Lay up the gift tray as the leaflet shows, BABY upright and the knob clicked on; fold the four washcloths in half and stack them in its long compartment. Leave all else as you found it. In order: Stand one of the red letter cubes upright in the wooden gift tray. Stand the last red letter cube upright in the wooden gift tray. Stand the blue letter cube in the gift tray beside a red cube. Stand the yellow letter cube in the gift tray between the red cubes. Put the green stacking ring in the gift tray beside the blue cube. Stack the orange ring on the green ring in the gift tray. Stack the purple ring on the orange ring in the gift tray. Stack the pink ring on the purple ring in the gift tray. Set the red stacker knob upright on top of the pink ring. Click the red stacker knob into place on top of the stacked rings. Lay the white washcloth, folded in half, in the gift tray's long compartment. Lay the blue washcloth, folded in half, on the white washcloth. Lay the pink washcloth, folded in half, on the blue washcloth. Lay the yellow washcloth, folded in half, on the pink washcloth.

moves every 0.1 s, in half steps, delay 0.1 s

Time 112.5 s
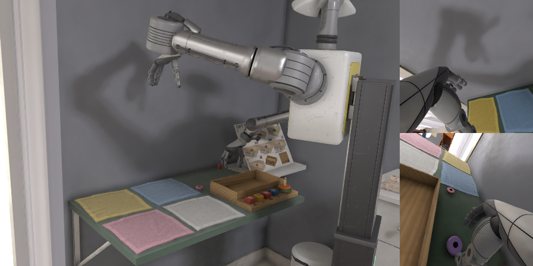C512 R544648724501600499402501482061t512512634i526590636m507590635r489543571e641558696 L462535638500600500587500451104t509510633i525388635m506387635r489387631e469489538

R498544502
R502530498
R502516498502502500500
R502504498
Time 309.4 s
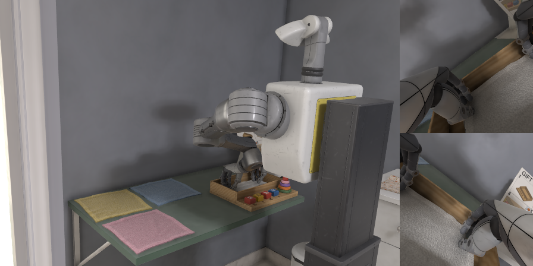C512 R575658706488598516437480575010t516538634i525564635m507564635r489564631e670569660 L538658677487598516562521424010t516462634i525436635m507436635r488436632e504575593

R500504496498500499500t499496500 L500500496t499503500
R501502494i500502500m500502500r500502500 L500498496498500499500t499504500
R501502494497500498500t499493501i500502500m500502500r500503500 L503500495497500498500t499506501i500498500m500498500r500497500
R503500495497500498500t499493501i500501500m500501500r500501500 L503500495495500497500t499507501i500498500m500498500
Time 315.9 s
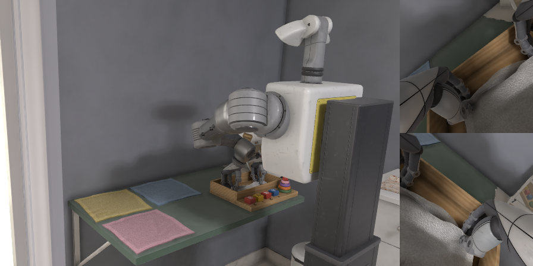C512 R578660702511599487437517576005t518544631i524564634m507567634r488564632e658555670 L542661673511599487563483424002t518456631i524438634m507437634r488439631e504576593

Rt500511496i499492498 Lt500488495i499508497m499504499r500501500
R500506496t500511496r500499500 Lt501487496
Rt500511496m500496499r500499500 Lt501487495i499509497r500501500
Rt500512496 Lt501487496
R500504496t500512496i499492498m500496499r500499500 L499504497t501487495r500501500
Rt500513495r500499500 Lt501487495m500504499
Rt501513495i499491497m500495498r500498500 Lt501487495r500501500
Rt501513495 Lt501487495
Rt501513495 Lt501486495
Rt501513495 Lt501486495i499510497
Rt501513495 Lt501486495
R500502496502500501500t501513495 L499502497503500502500t501486495m500504498r500501500
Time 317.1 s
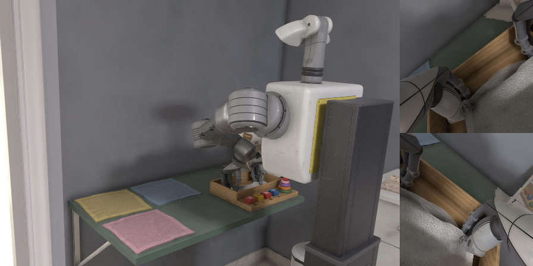C512 R577660702511599487437517576004t518544632i524563634m506565634r489561632e658555670 L542660673511599487563483424001t518456632i524438634m506438634r488441631e504576593

R500500496503500502500t501513495 L499498497505500503500t501485494
R498494496506500506500t501513495 L499494497507500507500t501485494m500505498
R495490497509500508500t501513495i499491497 L497488498511498509500t501485494i499511496
R494486499514500511500t501513495 L495484501513498510500t501485494
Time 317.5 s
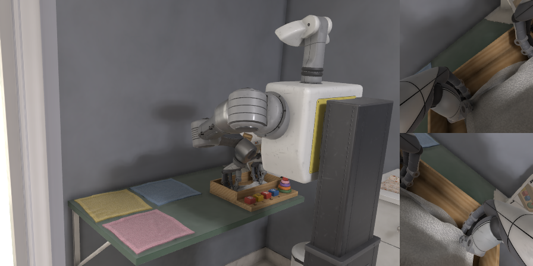C512 R577660702508599490436513576003t518544632i524563634m506565634r489561632e660555669 L542660673508599491563488423001t518456632i524438635m506439634r488442631e503575593

R493484503516500512500t501513495 L492484502516500512500t501485494
R491486506517500515500t501513495i499490497m500495499 L491486506515500514500t501485494
R489488510517500515500t501513495 L489486510515500514500t501485494
R488488512515500514500t501513495r500499500 L488486512516500512500t501485494r500501500
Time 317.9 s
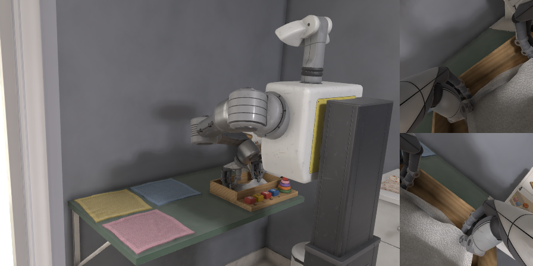C512 R575657704499600501436499577003t518545632i524563635m507565635r489561632e664559666 L540657675499600501564501423001t518455632i525438635m506438635r488442631e502573593

R488484512513500510500t501514495i499489496m500495498 L487484511514500511500t501485494
R488480509511500509500t501514495 L488480509511500509500t501485494
R489478507509500508500t501514495m499494498r500499500 L489478510507500507500t501485494
R491478506506500506500t501514495 L491478506506500506500t501486494
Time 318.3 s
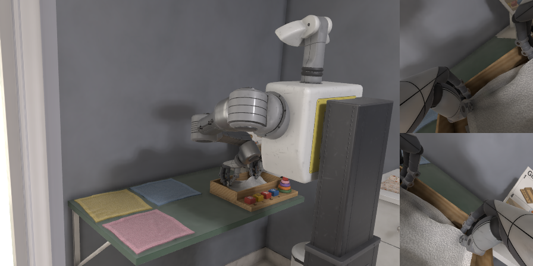C512 R572654707492599509436488576002t518545632i525563635m507565635r489560632e667563664 L537654678492599510564513424001t518455632i525438635m506438635r488443631e502571594

R493478507504500505500t501514494 L492478505504500505500t501486494
R494480506t501514494r500499500 L493480503t501486494
R496484502503500502500t501514494i498488496 L495484504502500501500t501486494
R496486500t501514494 L497488501502500501500t501486494
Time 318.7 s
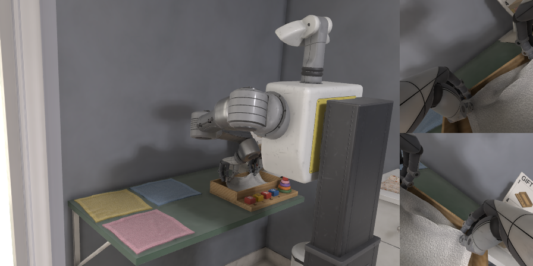C512 R571650709490599512437484576002t518546632i525563635m506564635r489559632e668562664 L535650680490599512563516424001t518455632i525438635m506438635r488443631e501568595

R497490501t501514494 L498490499t501486494
R498492499t501515494 L499492497502500501500t501486495
Rt501515494m500494497 L498496499t501486495
Rt501515494 L499498497t501486494
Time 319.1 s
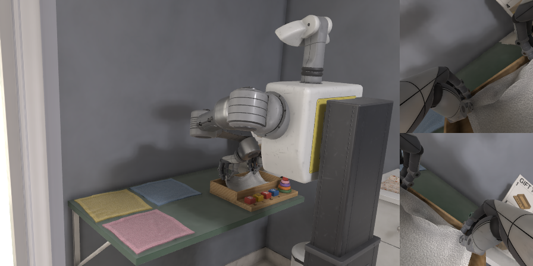C512 R570649709489599513437483576002t518545632i524563635m506564635r489558632e668562664 L535648681489598513563517424001t518455632i525438635m506438635r488443631e501567595

Rt501515494 Lt501485494i498512496
Rt501515494 Lt501485494m500506498
R499490497t501515494 L499492497t501485494
R499482497t501515494 L500484496498500499500t501485494
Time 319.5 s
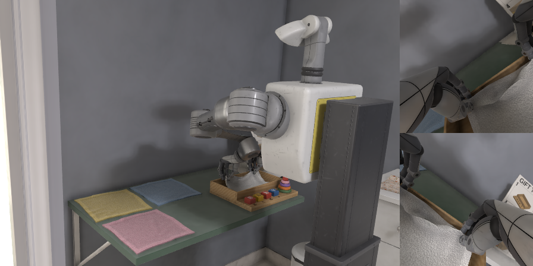C512 R570649709489599513437483576002t518545632i524563636m506564635r489558632e668562664 L535648681489598513563518424001t518455632i525438635m506438635r488443631e501567595

R499472497498500499500t501515494 L500472496t501485494r500501500
R499466497t501515494e494466510 L500464496498500496500t501484494e490488501
R499456495498500496500t501515494e495458511 L499456495498500496500t501484494e486484501
R498448496498500496500t501515494 L497450493497500498500t501484493i498512495m500506497e486478501
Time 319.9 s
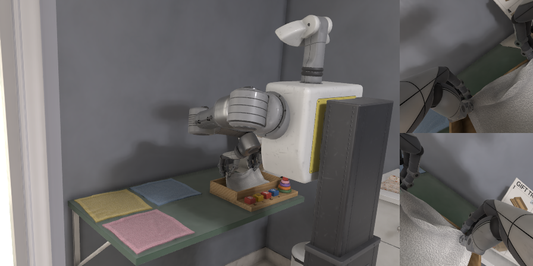C512 R570644709490599512437484576002t518545632i524563636m506564635r489558632e668557665 L535644680490599512563516424001t518455632i525438635m506439635r488444631e499565596

R497444493495500497500t501515494 L499446495497500498500t501484493i498513495
R499444497t501515494 L500444496495500497500t501484493
R499446497498500496500t501515494 L500446496496500495500t501484493
R497446498496500495500t501515494 L499446497t501484493
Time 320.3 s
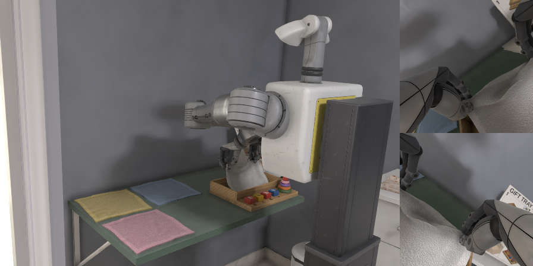C512 R570632709492599510437487576002t518545632i524563636m506564635r489558632e668548666 L535632680492599509564512424000t518455633i525438635m506439635r489444631e496559596

R496444500t501515494m500493497 L497446498497500498500t501484493
R496444500497500498500t501515494 L496444500495500497500t501484494
R497444501498500496500t501515494 L497446501t501484494
R495446501498500496500t501515494r500499500 L496446502497500498500t501484494
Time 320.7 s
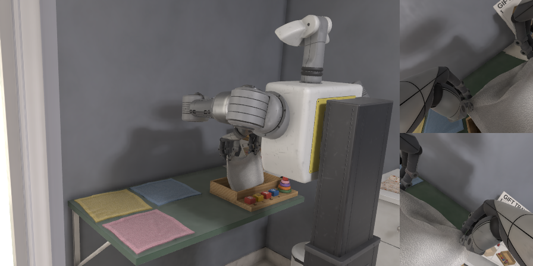C512 R569622709494600507436491577002t518545632i524563635m506564635r489558632e669540666 L535622680495600507564509423000t518455633i525438635m506439635r489444631e493552596

R492448505498500496500t501515494 L493450503497500498500t501484493
R491452506497500498500t501515494 L490454505498500496500t501484493e494488499
R490462508t501515494 L490462508t501484493e499490502
R489472510498500499500t501515494e483486508 L487474511498500499500t501484493e504492505
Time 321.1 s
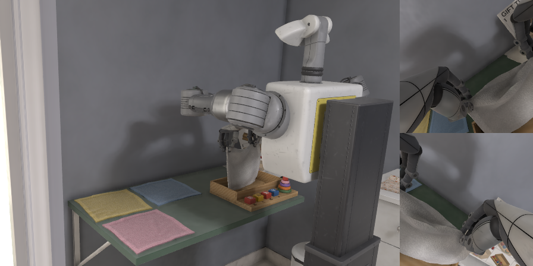C512 R568612710496600505436494577002t518545632i524563635m506564635r489558631e668534666 L533612681496600505564506423000t518455633i525438635m506439635r489444631e491547596

R488486512t501515494 L488486512t501484493
R489492510t501515494 L490494508t501484493
R493500503t501515494 L493500503t501484493
R498498499501500498500t501515494 Lt501484493
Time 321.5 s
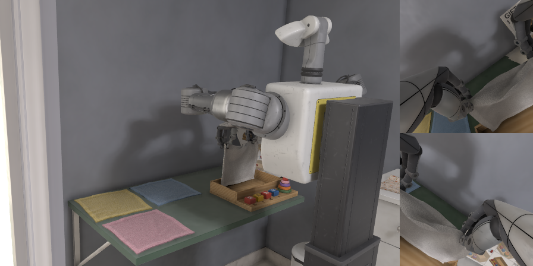C512 R566610713496600504436495577002t518545632i524563635m506564635r489558631e666532667 L531610684497600504564505423000t518455633i525438635m506439635r489444631e492545596

Rt501515494 Lt501484493
Rt501515494 Lt501484494
R499496497t501515494 Lt501484494
Rt501515494 Lt501484494
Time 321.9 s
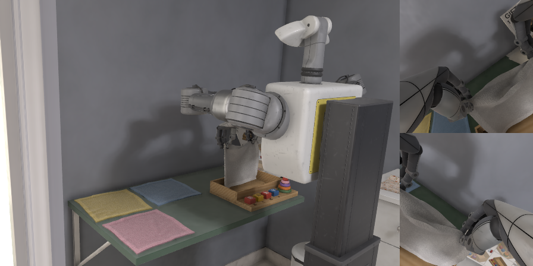C512 R566610713497600504436495577002t518545632i524563635m506564635r489558631e665532667 L531610684496600504564505423000t518455633i525438635m506439635r489444631e491545596

Rt501515494 Lt501484493
Rt501515494 Lt501484493
Rt501515494 Lt501484493
Rt501515494 Lt501484493
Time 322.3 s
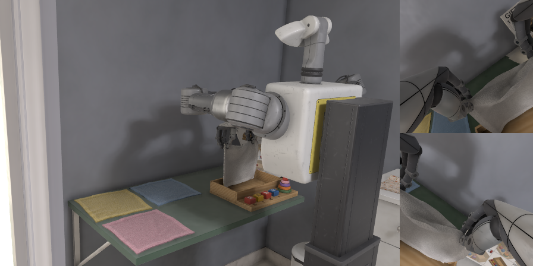C512 R566610713497600504436495577002t518545632i524563635m506564635r489558631e665532667 L531610684496600504564505423000t518455633i525438635m506439635r489444631e491545596

Rt501515494 Lt501484493
Rt501515494 Lt501484493
Rt501515494 Lt501484493
Rt501515494 Lt501484493
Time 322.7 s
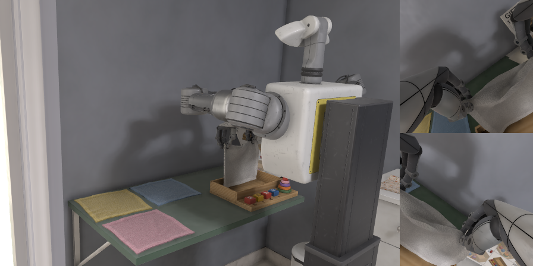C512 R566610713497600504436495577002t518545632i524563635m506564635r489558631e665532667 L531610684496600504564505423000t518455633i525438635m506439635r489444631e491545596

Rt501515494 Lt501484494
Rt501515494 Lt501484494
Rt501515494 Lt501484494
Rt501515494 Lt501484493
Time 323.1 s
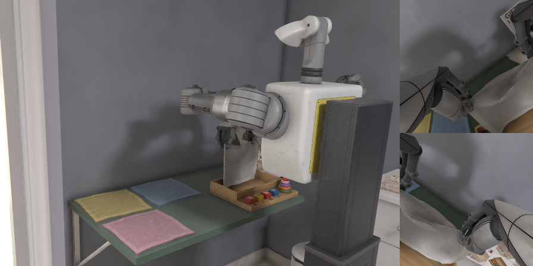C512 R566610713497600504436495577002t518545632i524563635m506564635r489558631e665532667 L531610684496600504564505423000t518455633i525438635m506439635r489444631e491545596

Rt501515494 Lt501484493
Rt501515494 Lt501484493
Rt501515494 Lt501484493
Rt501515494 Lt501484493
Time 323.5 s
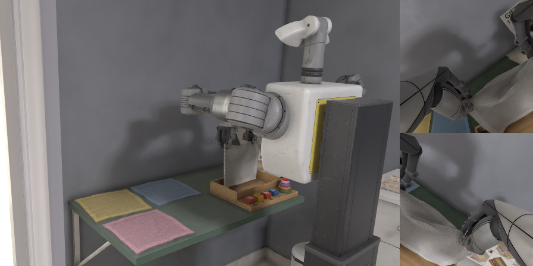C512 R566610713497600504436495577002t518545632i524563635m506564635r489558631e665532667 L531610684496600504564505423000t518455633i525438635m506439635r489444631e491545596

Rt501515494 Lt501484493
Rt501515494 Lt501484493
Rt501515494 Lt501484494
Rt501515494 Lt501484494
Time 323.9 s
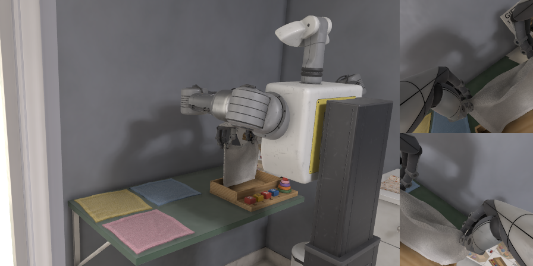C512 R566610713497600504436495577002t518545632i524563635m506564635r489558631e665532667 L531610684496600504564505423000t518455633i525438635m506439635r489444631e491545596

Rt501515494 Lt501484493
Rt501515494 Lt501484493
Rt501515494 Lt501484493
Rt501515494 Lt501484493
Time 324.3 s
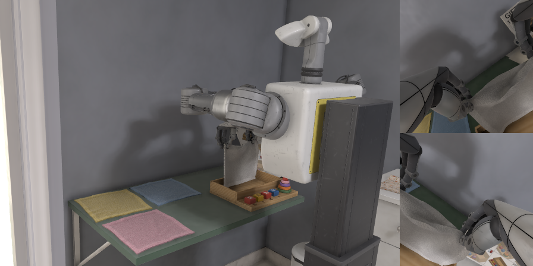C512 R566610713497600504436495577002t518545632i524563635m506564635r489558631e665532667 L531610684496600504564505423000t518455633i525438635m506439635r489444631e491545596

Rt501515494 Lt501484493
Rt501515494 Lt501484493
Rt501515494 Lt501484494
Rt501515494 Lt501484494
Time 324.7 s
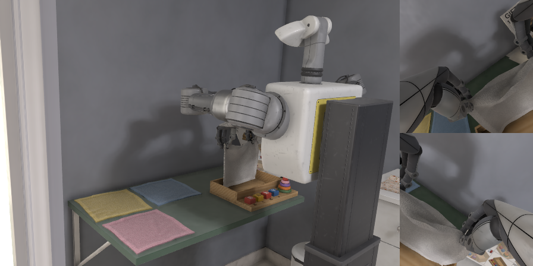C512 R566610713497600504436495577002t518545632i524563635m506564635r489558631e665532667 L531610684496600504564505423000t518455633i525438635m506439635r489444631e491545596

Rt501515494 Lt501484494
Rt501515494 Lt501484493
R498498499t501515494 L499496497t501484493
R496498502t501515494 L497498501t501484493
R492498505t501515494 L492498505t501484493
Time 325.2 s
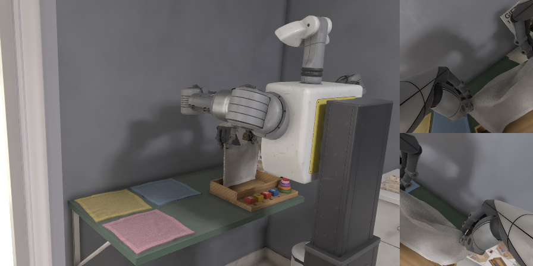C512 R566610713497600504436495577002t518545632i524563635m506564635r489558631e665532667 L531610684496600504564505423000t518455633i525438635m506439635r489444631e491545596

R490498508t501515494 L490500508t501484493
R492504505t501515494 L492502505t501484493
R500510496498502499500t501515494 L499510497499500497500t501484493
R508514486t501515494 L508512486t501484494
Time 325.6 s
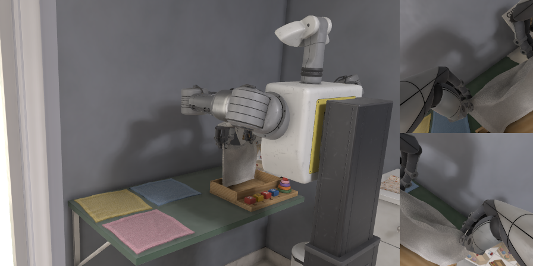C512 R564610715497600504436495577002t518545632i524563635m506564635r489558631e664533668 L529610686497600504564505423000t518455633i525438635m506439635r489444631e492546597

R514512481498500499500t501515494 L514512481497500498500t501484494
R515510479498498499500t501515494 L516510477t501484494
R515510479497500498500t501515494 L515512479497500498500t501484493
R515510479t501515494 L515512479t501484493
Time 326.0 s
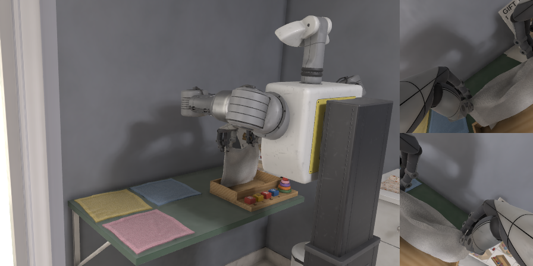C512 R567613712498600502436497577002t518545633i524563635m506564635r489558631e665533667 L532613682498600502564503423000t518455633i525438635m506439635r489444631e492547596

R515512479498500496500t501515494 L515512479498500496500t501484493
R515512479498500496500t501515494 L515512479t501484493
R515514479497500498500t501515494 L513512480497500498500t501484493
R514514481497500498500t501516494 L514514481497500498500t501484493
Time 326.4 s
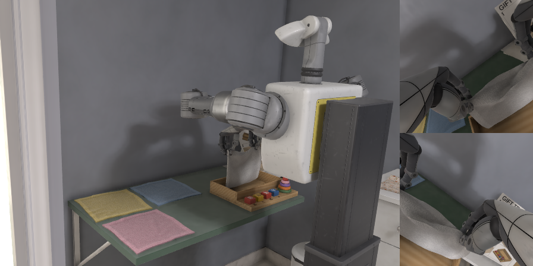C512 R570616708500600501436500577002t518545633i524563635m506564635r489558631e667534666 L535617679500600501564501423000t518455633i525438635m506439635r489444631e492549596

R514514481t501516494 L514514481497500498500t501484493
R511514481499500497500t501516494 L514516481t501484494
R511514481497500498500t501516493i499487495 L511514481497500498500t501484494
R509512485t501516493 L510512483t501484494
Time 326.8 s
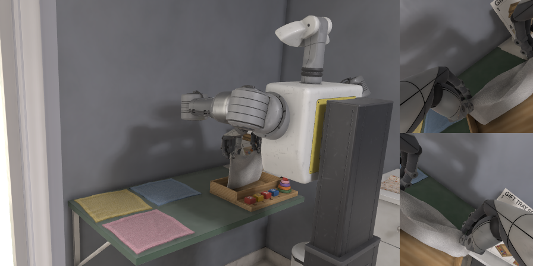C512 R573620705501600499436502577002t518545633i524563636m506564635r489558631e669534665 L538620675501600499564498423001t518455633i524438635m506439635r489444631e492551596

R508510486498500499500t501516493 L508510486t501484493e504518498
R506508490t501516493 L506508490t501484493
R505506491t501516493 L504506490499500497500t501484493
R504502493t501516493 L501502494t501484493
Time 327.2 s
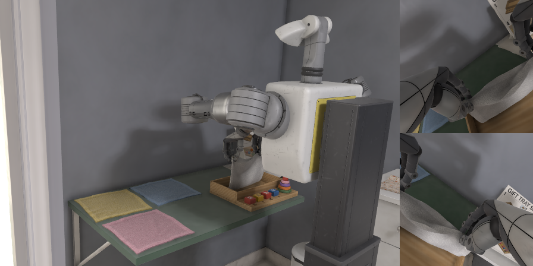C512 R575622703502600498436503577001t518545633i526563635m506564635r489558631e670535665 L540622673502600497564497423000t518455633i524438635m506439635r489444631e492553596

Rt501516493 Lt501484493
Rt501516494 Lt501484493
Rt501516494 Lt501484494
Rt501516493 Lt501484494
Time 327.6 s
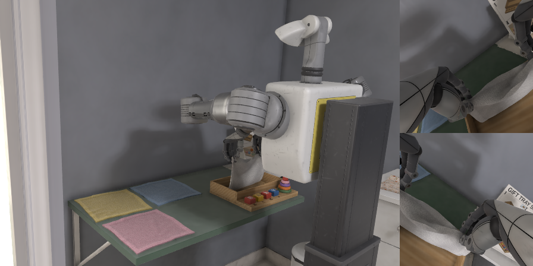C512 R575623702502600498436503577001t518545633i526563635m506564635r489558631e670535665 L540623673503600497564496423000t518455633i524438635m506439635r489444631e492554595

Rt501516493 Lt501483494
Rt501516493 Lt501484493
Rt501516493 Lt501484493
Rt501516493 Lt501484493
Rt501516493 Lt501484493
Rt501516493 Lt501483493
R500500496t501516493 L500500496t501483493
R501502494t501516493 L504502493t501483493
R505506491498500499500t501516493 L506506490t501484493
